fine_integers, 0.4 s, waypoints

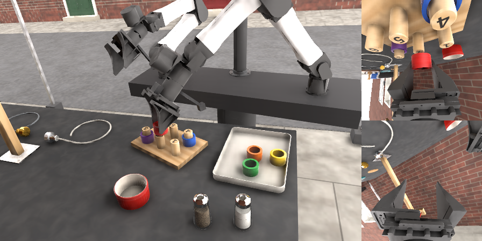R 314 -318 226, 96 -4 -29, 18 85 49, 75. L 427 -115 94, 58 -41 -70, 58 81 0, 44. Camera 1015 316 544, -74 -44 -51, -46 88 -10
31363,-31796,22610,5377,17955,3411,7500,42667,-11462,9445,7243,22490,-2998,4443

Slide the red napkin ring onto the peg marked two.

31349,-31708,22610,5346,17964,3411,7500,42729,-12006,8049,7116,22441,-3092,3448
